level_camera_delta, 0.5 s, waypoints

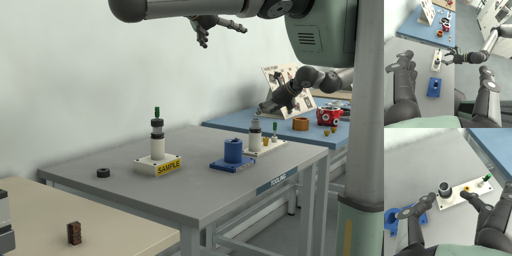R 282 335 1747, -46 63 63, 81 1 58, 48, tips 0 -34 145, 23 103 129, 0 32 146, -23 103 129. L 101 48 1577, 60 46 66, 80 -22 -56, 126, tips 0 76 145, 23 -74 147, 0 -74 147, -23 -74 147. Base. Camera 1369, 0 22 97, 100 0 0

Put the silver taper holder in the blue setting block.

R500509489498501498500t500500500i500500500m500499500r500500500 L500500500500500500500 B500500500
